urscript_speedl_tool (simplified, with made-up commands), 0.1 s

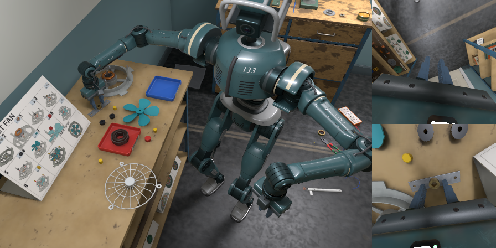R -452 1033 1050, 0 100 0, -58 0 -81, 40. L 241 916 430, 0 100 0, 60 0 -80, 20. Base. Camera 1065, -1 75 66, 100 2 0

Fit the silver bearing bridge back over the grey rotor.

right: speedl(in_tool([-0.002, -0.004, 0.047, 0.03, 0.02, 0.04]), a=5)
right: rq_move(173)
left: speedl(in_tool([0.000, 0.000, 0.000, 0.00, 0.00, 0.00]), a=5)
left: rq_move(209)
set_base([0.000, 0.000, 0.00])
